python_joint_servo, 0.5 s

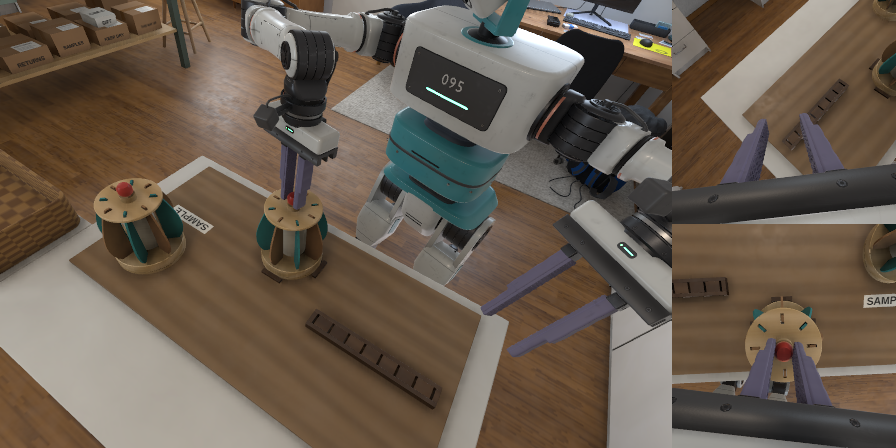R joints 98 24 -83 92 -86 98 66, 482 -80 198, 9 1 -100, 4 -100 0, 24. L joints 98 80 -72 115 -84 78 11, 481 324 281, 52 -25 -81, -44 -90 -1, 44. Torso joints 349. Base. Camera 792 270 656, -53 -41 -75, -70 70 11
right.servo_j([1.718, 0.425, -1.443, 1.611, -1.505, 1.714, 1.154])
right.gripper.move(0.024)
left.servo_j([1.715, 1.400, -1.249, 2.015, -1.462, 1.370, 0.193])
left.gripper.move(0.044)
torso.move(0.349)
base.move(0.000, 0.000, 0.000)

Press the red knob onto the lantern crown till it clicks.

right.servo_j([1.712, 0.426, -1.447, 1.615, -1.510, 1.708, 1.156])
right.gripper.move(0.046)
